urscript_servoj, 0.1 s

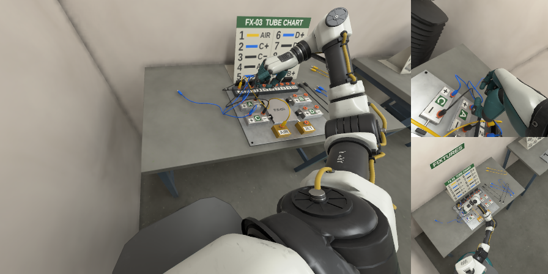R joints 44 71 81 118 -106 -67, 443 -469 152, 10 20 -97, 19 96 22, 12, tips 18 28 106, 17 66 108, 7 44 74, -10 40 66, -21 39 60. Torso joints 208. Base. Head -27 48. Camera 142 -42 487, 46 -30 -84, -45 -89 7
servoj([0.7766, 1.2367, 1.4193, 2.0553, -1.8538, -1.1662])
rq_move(224)
set_thumb([0.018, 0.028, 0.106])
set_index([0.017, 0.066, 0.108])
set_middle([0.007, 0.044, 0.074])
set_ring([-0.010, 0.040, 0.066])
set_little([-0.021, 0.039, 0.060])
set_torso([0.208])
set_base([0.000, 0.000, 0.0000])
set_head([-0.4687, 0.8381])

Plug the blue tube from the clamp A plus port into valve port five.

servoj([0.7979, 1.1988, 1.4390, 2.0345, -1.8394, -1.1958])
rq_move(226)
set_thumb([0.018, 0.027, 0.106])
set_index([0.018, 0.065, 0.107])
set_middle([0.007, 0.044, 0.073])
set_base([0.000, 0.000, -0.0004])
